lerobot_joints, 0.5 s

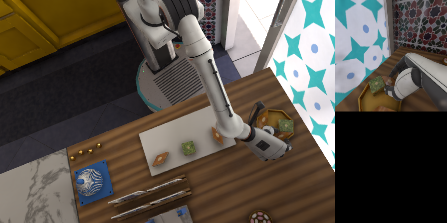R joints 9 61 73 -89 -43 128, 830 74 46, -2 61 -79, 100 3 0, 16, tips 21 40 176, 22 93 178, 9 62 97, -14 58 87, -30 57 79. Torso joints 575. Base. Camera 831 -281 1011, -37 4 -93, 55 81 -18
{"j1.pos": 9.3, "j2.pos": 61.3, "j3.pos": 73.2, "j4.pos": -88.6, "j5.pos": -43.3, "j6.pos": 128.4, "grip.pos": 12, "thumb_x.pos": 21.0, "thumb_y.pos": 40.3, "thumb_z.pos": 176.1, "index_x.pos": 21.9, "index_y.pos": 93.2, "index_z.pos": 177.7, "middle_x.pos": 8.8, "middle_y.pos": 61.9, "middle_z.pos": 97.5, "ring_x.pos": -13.7, "ring_y.pos": 57.8, "ring_z.pos": 86.8, "little_x.pos": -30.3, "little_y.pos": 56.9, "little_z.pos": 78.6, "t1.pos": 575.4, "forward.pos": 0.0, "left.pos": 0.0, "turn_left.pos": 0.0}

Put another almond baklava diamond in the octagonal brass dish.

{"j1.pos": 8.6, "j2.pos": 61.3, "j3.pos": 72.6, "j4.pos": -90.9, "j5.pos": -41.6, "j6.pos": 129.2, "grip.pos": 11, "thumb_x.pos": 20.1, "thumb_y.pos": 40.3, "thumb_z.pos": 176.1, "index_x.pos": 21.9, "index_y.pos": 93.2, "index_z.pos": 178.7, "middle_x.pos": 8.7, "middle_y.pos": 62.0, "middle_z.pos": 97.4, "ring_x.pos": -13.8, "ring_y.pos": 58.0, "ring_z.pos": 86.5, "little_x.pos": -30.0, "little_y.pos": 56.7, "little_z.pos": 79.4, "t1.pos": 575.4, "forward.pos": 0.0, "left.pos": -0.1, "turn_left.pos": 0.0}
